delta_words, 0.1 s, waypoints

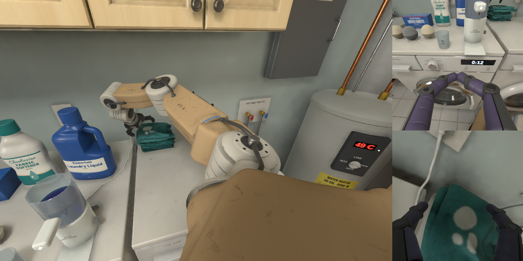R -273 410 695, 0 71 71, 79 -43 43, 107, tips 0 -63 146, 0 61 147. L -311 439 -38, -32 41 85, 93 0 36, 0, tips 0 7 145, 0 -7 146. Base. Head -75 32. Camera 500, 0 52 85, 100 0 0

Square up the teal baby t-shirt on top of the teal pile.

R down 5 tipaway 0 open 1i500500500 L left 1 away 1 tipaway 0t500497499i500504498 B500500500 E501500
